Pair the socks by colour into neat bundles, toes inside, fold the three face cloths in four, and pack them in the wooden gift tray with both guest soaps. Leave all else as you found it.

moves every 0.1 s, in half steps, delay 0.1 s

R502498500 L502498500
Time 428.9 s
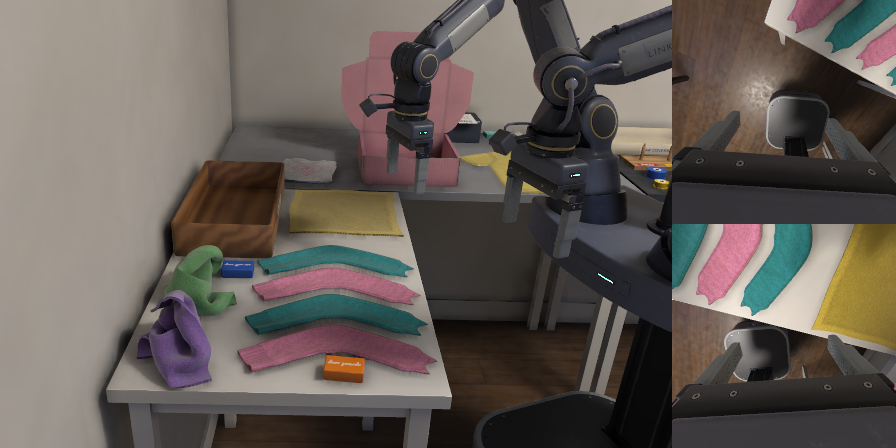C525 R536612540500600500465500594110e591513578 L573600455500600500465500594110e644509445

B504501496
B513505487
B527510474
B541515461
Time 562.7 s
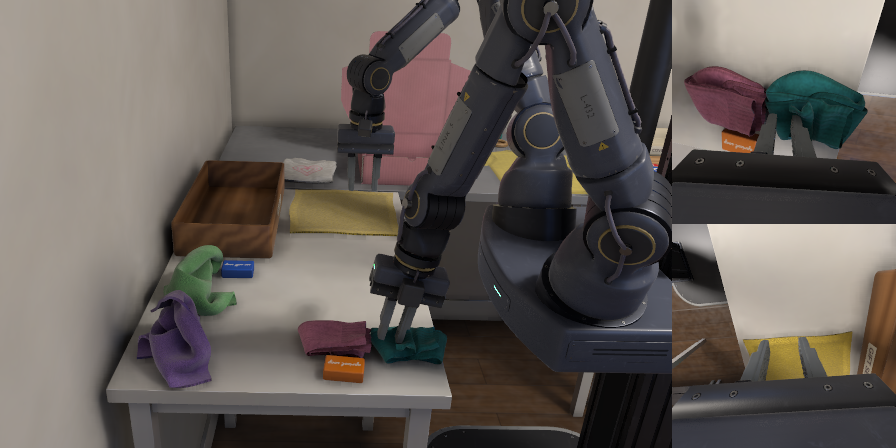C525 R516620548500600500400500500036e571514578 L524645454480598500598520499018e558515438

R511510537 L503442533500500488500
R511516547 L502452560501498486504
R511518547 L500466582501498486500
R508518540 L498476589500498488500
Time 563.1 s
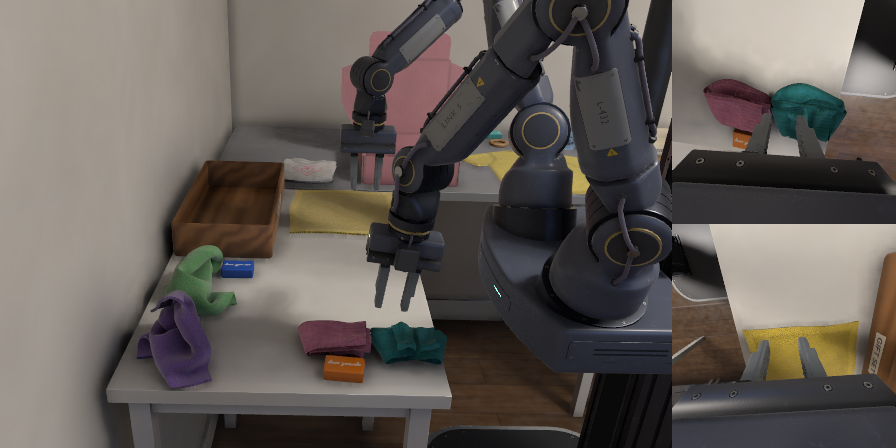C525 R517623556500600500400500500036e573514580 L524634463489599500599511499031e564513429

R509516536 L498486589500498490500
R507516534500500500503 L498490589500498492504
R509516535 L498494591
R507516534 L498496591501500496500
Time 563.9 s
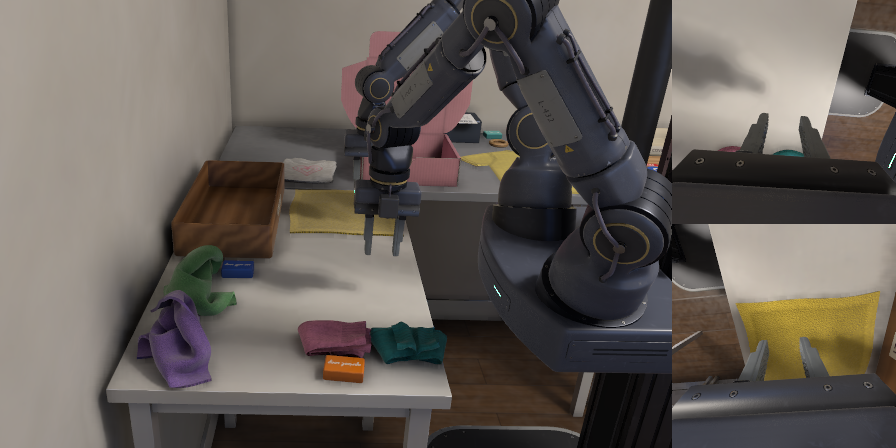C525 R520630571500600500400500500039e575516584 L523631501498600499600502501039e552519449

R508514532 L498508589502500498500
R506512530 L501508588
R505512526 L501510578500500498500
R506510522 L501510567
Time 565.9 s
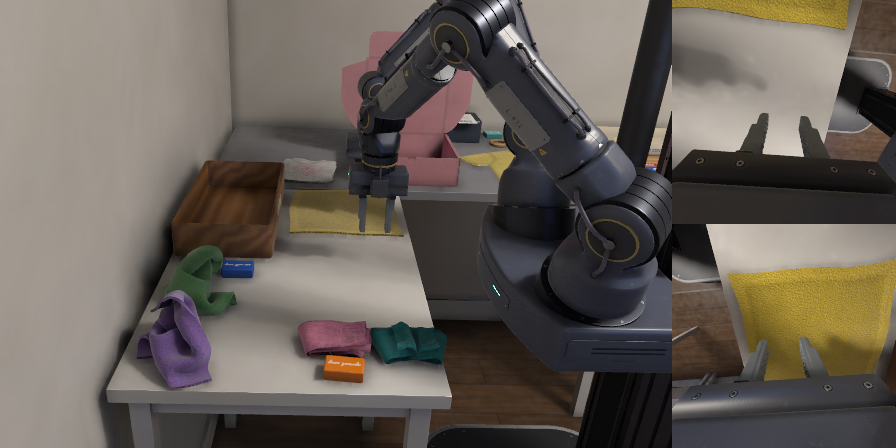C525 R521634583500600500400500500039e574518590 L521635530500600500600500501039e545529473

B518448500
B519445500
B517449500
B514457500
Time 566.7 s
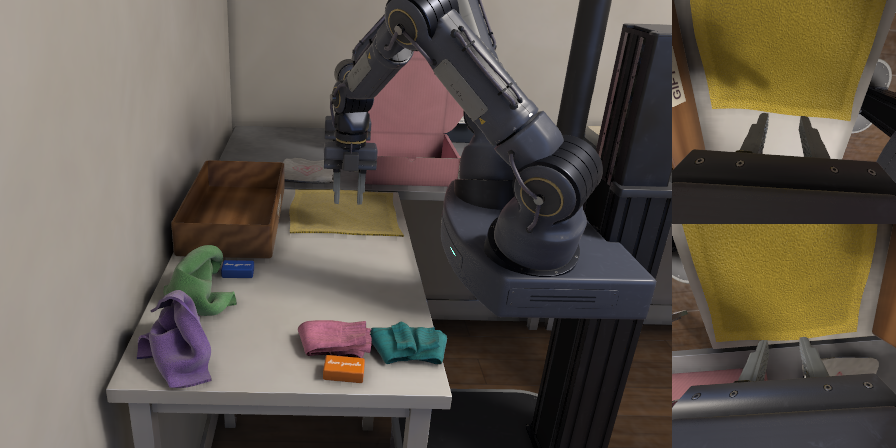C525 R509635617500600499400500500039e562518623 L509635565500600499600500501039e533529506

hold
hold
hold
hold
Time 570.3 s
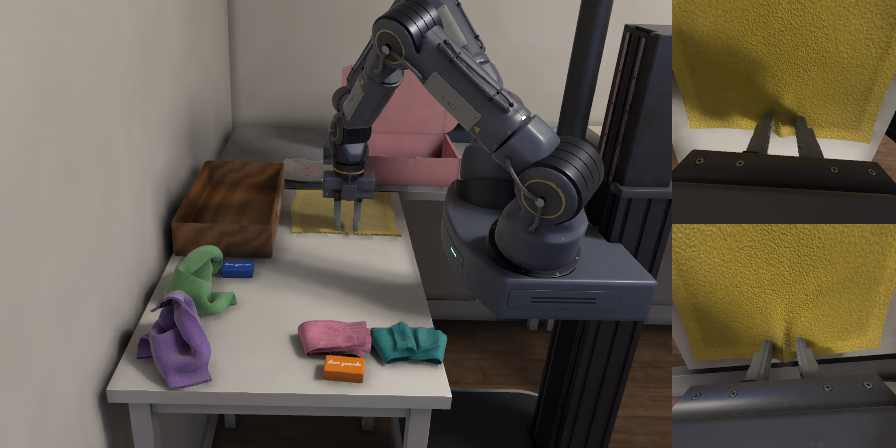C525 R509651618500600500400500500030e550526627 L509651564500600500600500501029e529537512

R502502498
R502502498500500500495 L502504498500500500495
hold
R504504499
hold
R502502498500500498495 L503504496500502500495
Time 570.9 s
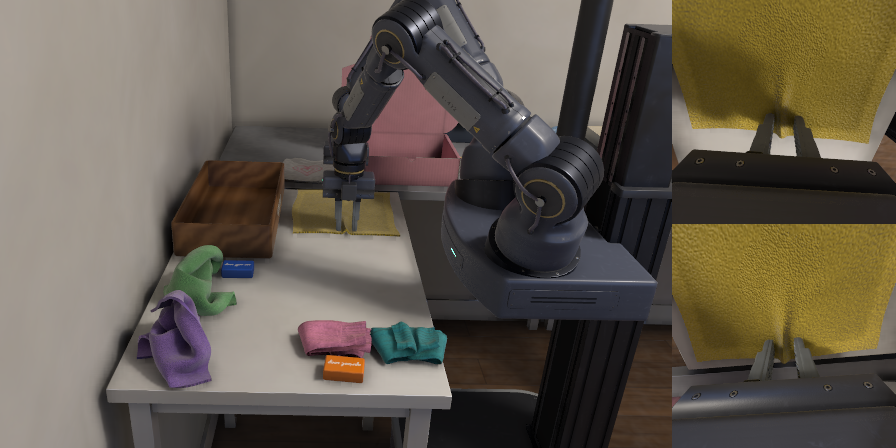C525 R509651618499600500400499500025e550526627 L509651565500600500600500501024e529537512

hold
R502504498
hold
R502504498500500500495 L502506498500500500496
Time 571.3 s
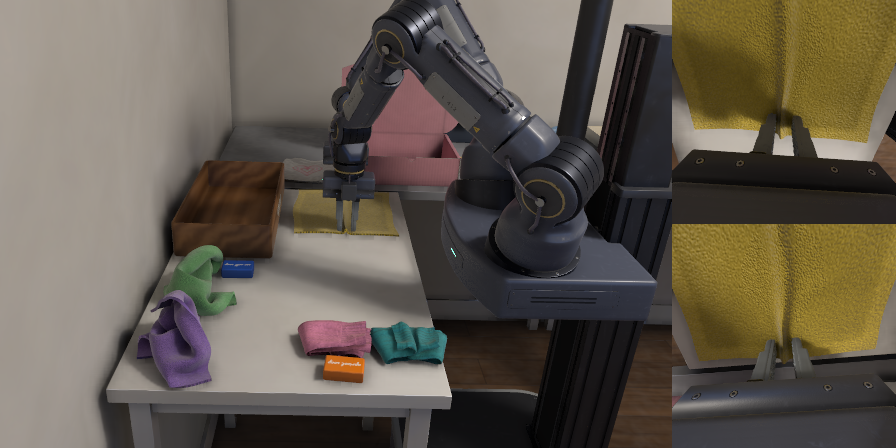C525 R509651618500600500400500500020e550527627 L509651565500600500600500500020e529537512

hold
L503504496
R502502498
R502502498500498500495 L502504498500500500494
R502504498
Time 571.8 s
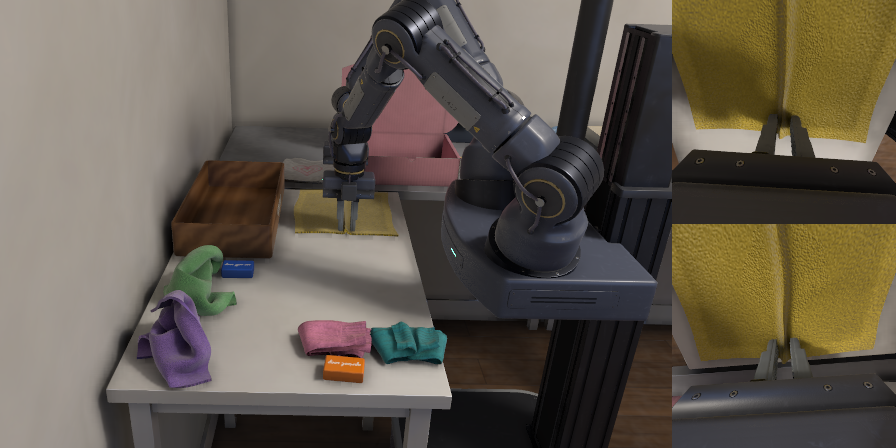C525 R509651618500600500400500500011e550527627 L509651565500600500600500500011e529537512

hold
hold
R502504498500500500495 L503506496500500500495
R502504498500500500495 L503506496500500500495
L503504496
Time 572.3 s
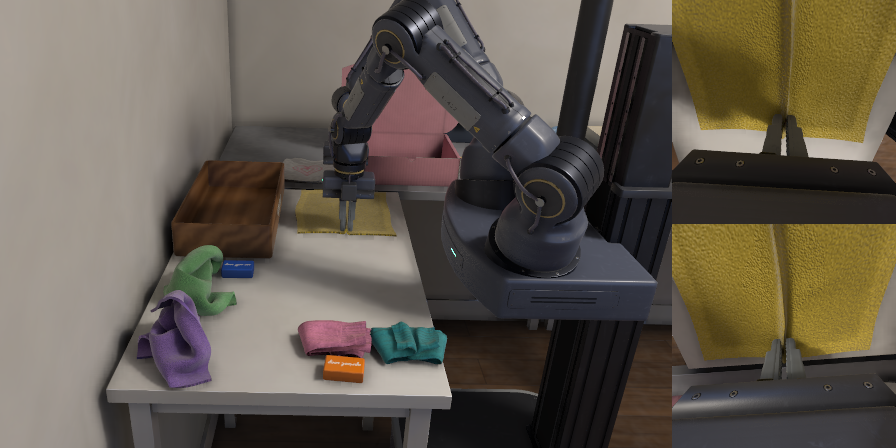C525 R509651618500600500400500500005e550527627 L509651565499600500600501500005e529537512

hold
R502502498
R502502498500500500490 L503506496498500498490
R502504498
L503506496500500500500
hold
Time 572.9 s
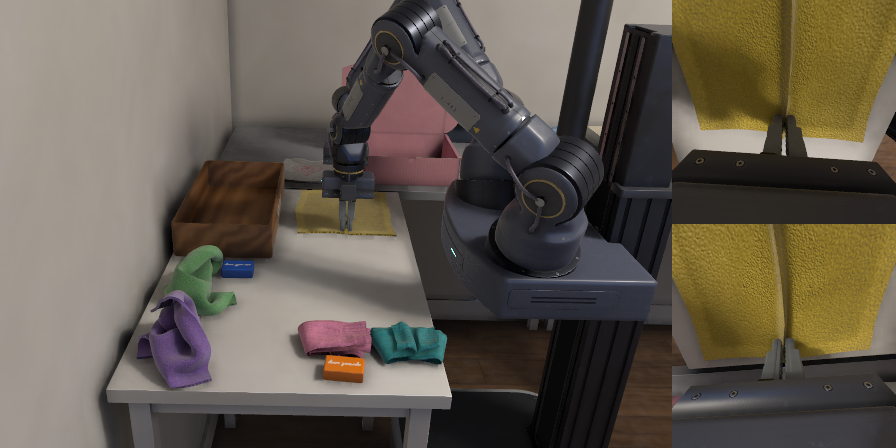C525 R509651618500600500400500500004e550527627 L509651565500600500600500500004e528537512

L503504496
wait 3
L503506496
hold
hold
R502498498 L503502496
R504492499 L505494497
R504482499 L505484497
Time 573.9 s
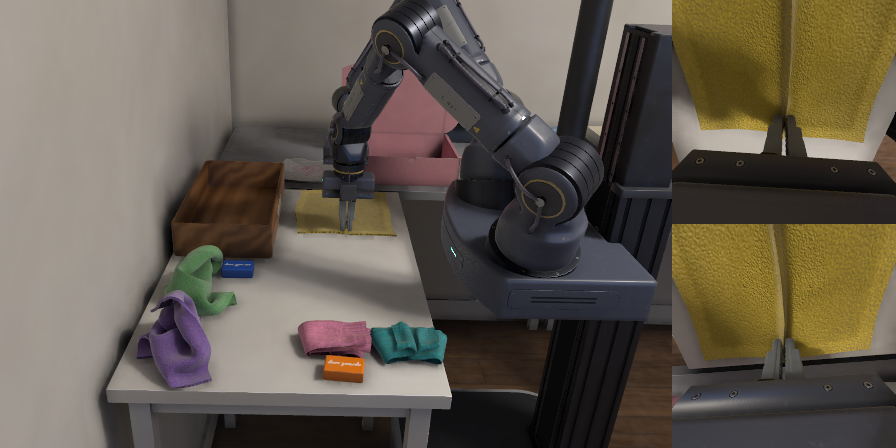C525 R509651618500600500400500500004e550526627 L509651565500600500600500500004e528537512

R504470499 L505472497
R504460499 L504460499500498500500
R506456499 L506454499
R509454498 L508454500
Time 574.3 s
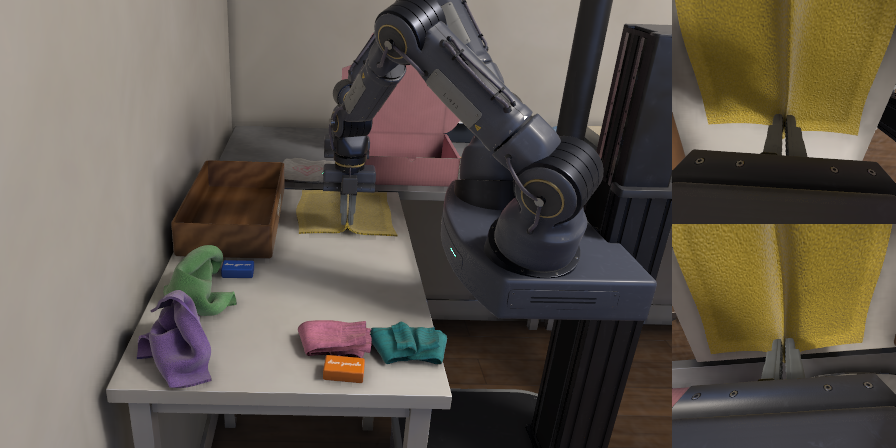C525 R509646618500600500400500500004e554523626 L509646564500600500600500500004e530534510

R509454498 L509456498498500498500
R510454500500500498500 L511454498
R512456500501500496500 L511456498499500496500
R515454499499500494500 L515456499499500494500
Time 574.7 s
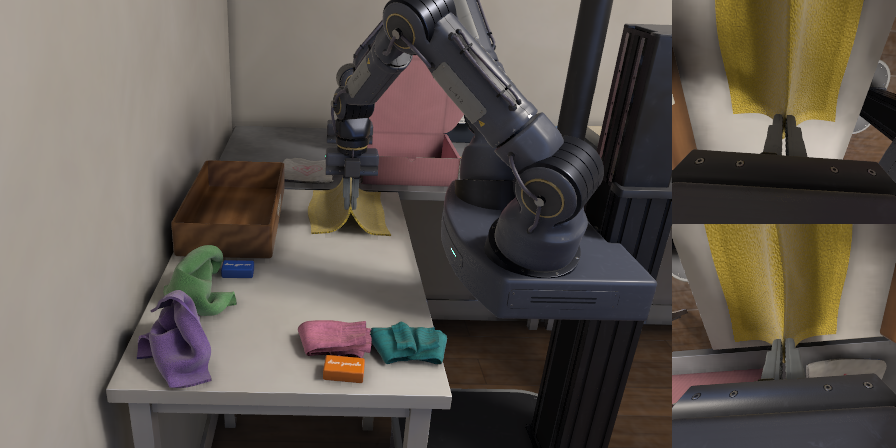C525 R511637618500600500400500500004e561518623 L511637564501600500600499501004e533530507

R517456497500500492500 L517456497502500492500
R523460498500500490500 L523460498500500490500
R527462497501500486500 L529462498500500488500
R531468498501500484500 L531470498499500485500
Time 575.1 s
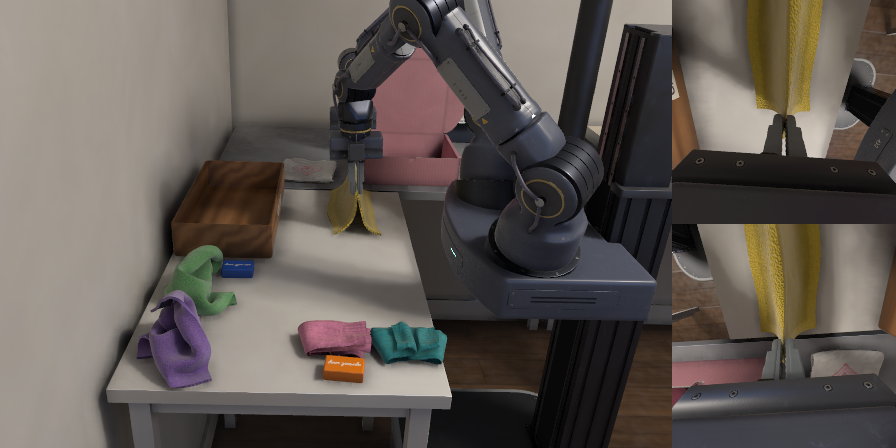C525 R514628618506600500400506500004e568515621 L514628565507600500600493501004e534526503

R531474498501500486500 L529476498501500486500
R525482499500500488500 L523482498500500488500
R516490499500500492500 L516488499500500492500
R508496500 L508496500
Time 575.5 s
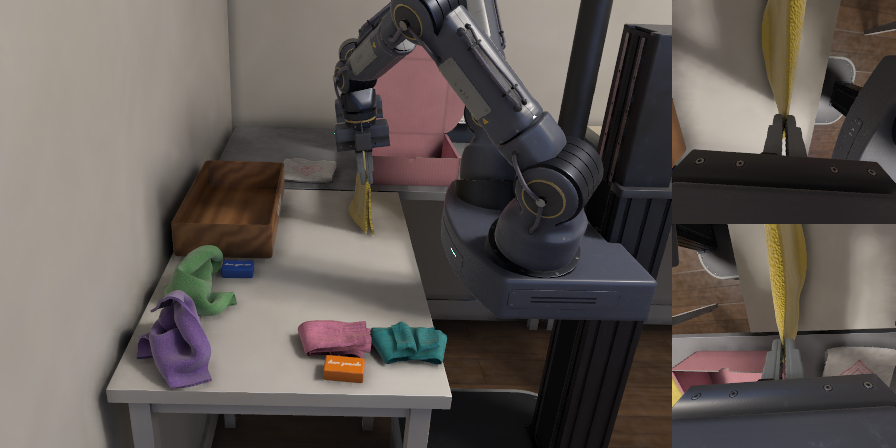C525 R520622618515599500401515500004e570513619 L520623564516599500599484501004e535525501

L504498499500500498500
R502498498500500498500
hold
hold
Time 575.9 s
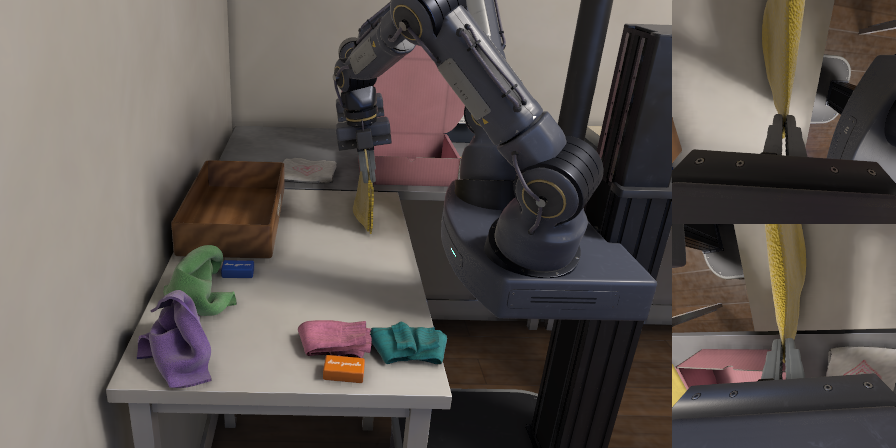C525 R520622618517599500401517500004e570513619 L520622565517598500598483500004e534526501

hold
hold
hold
hold
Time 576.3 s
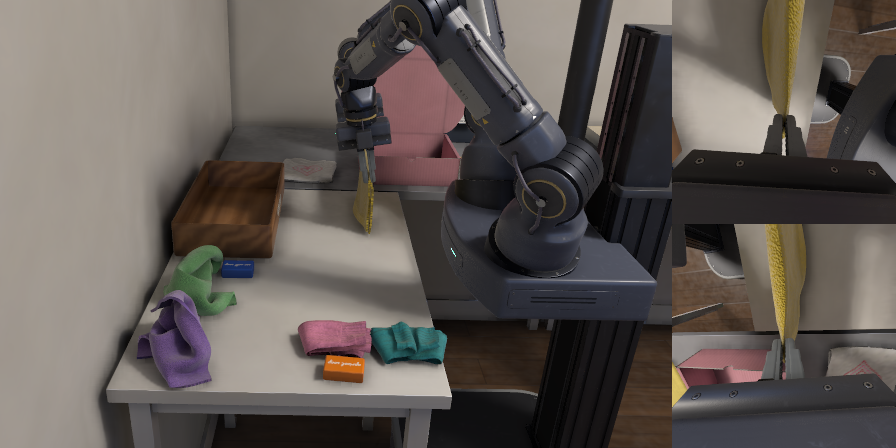C525 R520622618517598500402517500004e570513619 L520622565517598500598483501004e534526501

hold
hold
hold
hold
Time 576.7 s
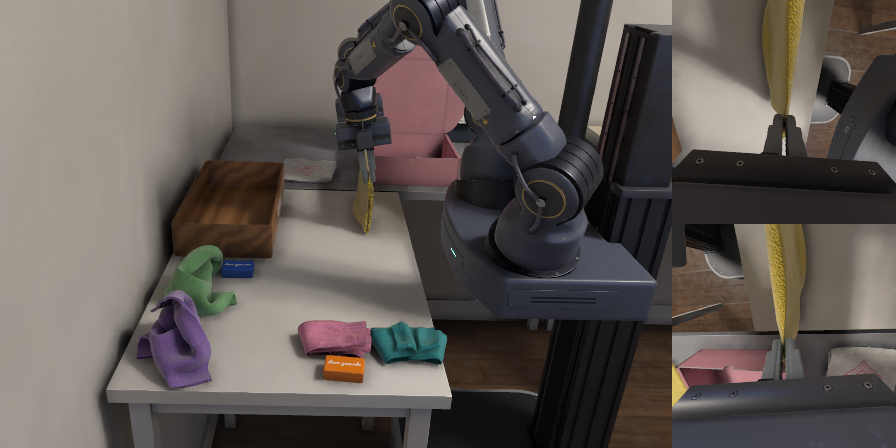C525 R520622618517598500402517500004e570513619 L520622565517598500598483501004e534526501

R498496498 L498498498500500498500
R494496499500500498500 L495496497
R484494499501500496500 L486494497501500496500
R476492499501500496500 L478492498501500496500
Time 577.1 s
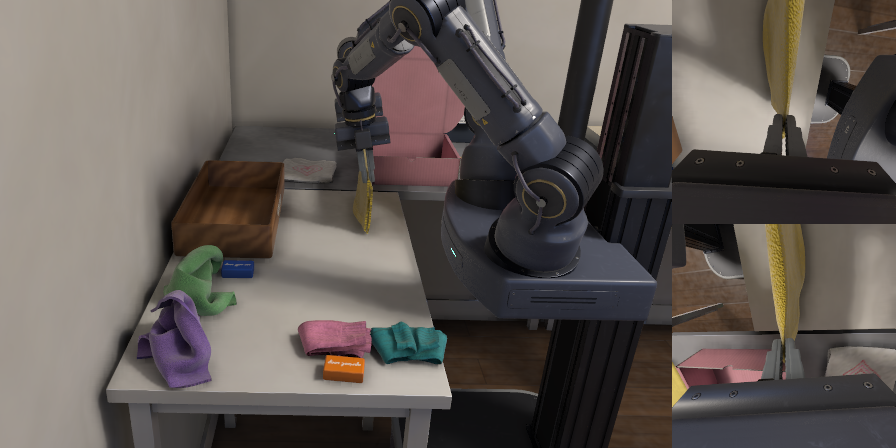C525 R520622618518598500402518500004e570514619 L520622565518598500598482500004e534526501

R468492498499500494500 L468492498501500494500
R466496497499500494500 L466496497499500494500
R464502499501500494500 L464502499499500494500
R464506499501500496500 L464508499
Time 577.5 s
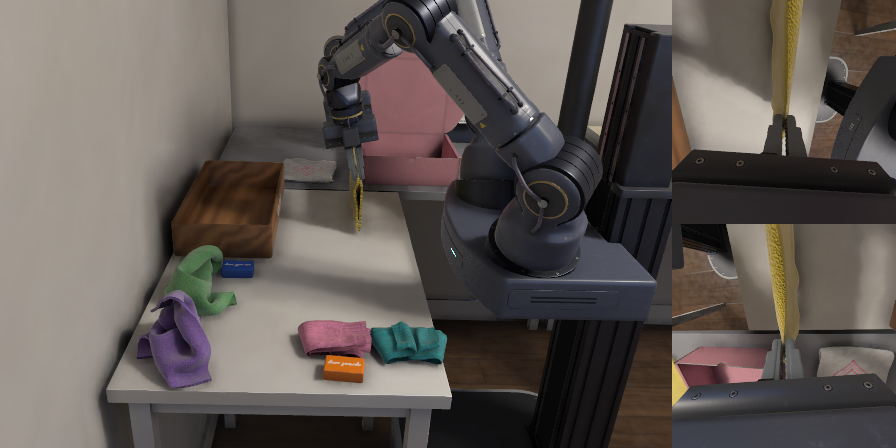C525 R513621618521598500402521500004e564516621 L513621564522598500598478500004e531529500

R464510499501500496500 L464512497501500496500
R465514499 L464514497
R468518498 L466518497
R470520498 L470520498
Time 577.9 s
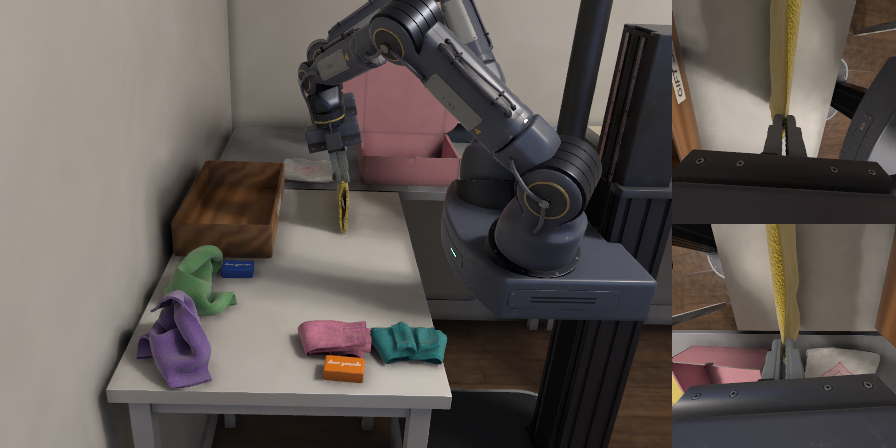C525 R505623618524597500403524500004e555521623 L505623564524597500597476501004e526534502

R470524498 L472524498
R472526498 L472526498
R474528499 L474528499
R476528499 L476530497
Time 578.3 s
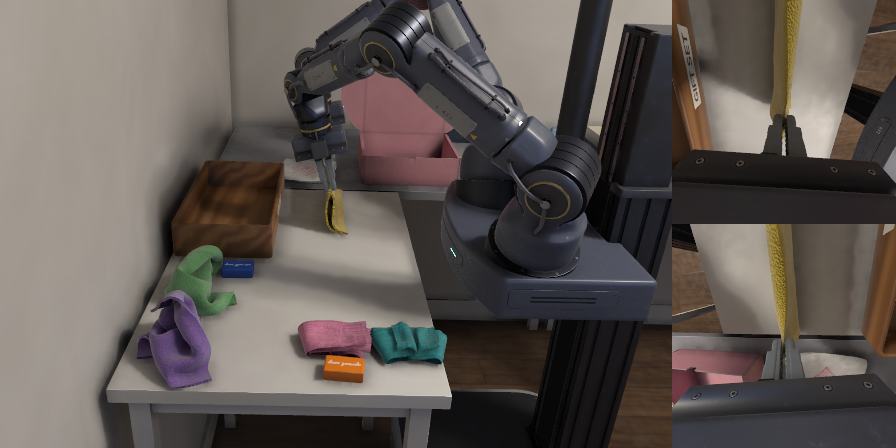C525 R499628618524597500403524500004e548525624 L499628564524597500597476500004e523539504

R478530500 L478532498
R478532498500500502500 L478532498500500502500
R478534498499500504500 L480532498499500504500
R480534498501500504500 L480534498501500504500
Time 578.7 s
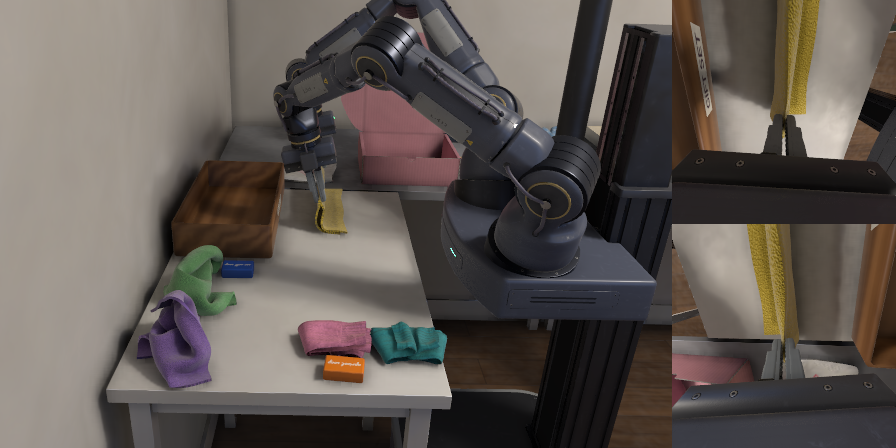C525 R493635618524597500403524500004e542530624 L494635564524597500597476500004e520545506

R484534499501500504500 L482536498501500504500
R484534499501500506500 L484536499501500506500
R486532499501500506500 L488532500
R490528498501500504500 L490528498499500504500
